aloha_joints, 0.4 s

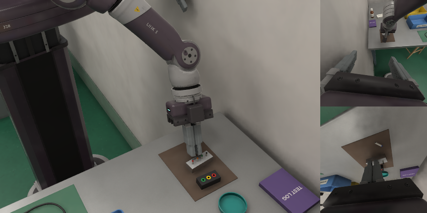R joints -48 74 39 23 -40 43 95, 488 147 860, 42 -19 -89, 31 95 -5, 5. L joints 101 -10 73 127 81 49 -29, 212 289 1058, 78 -8 -62, -27 -94 -22, 94. Torso joints 851. Camera 886 -244 1470, -61 45 -65, 62 79 -3
[1.763, -0.175, 1.275, 2.213, 1.420, 0.859, -0.507, 1.00, -0.845, 1.285, 0.673, 0.400, -0.691, 0.754, 1.657, 0.06, 0.851]

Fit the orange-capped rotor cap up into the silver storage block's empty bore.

[1.764, -0.175, 1.275, 2.212, 1.419, 0.859, -0.507, 1.00, -0.882, 1.119, 0.787, 0.473, -0.700, 0.754, 1.706, 0.08, 0.851]
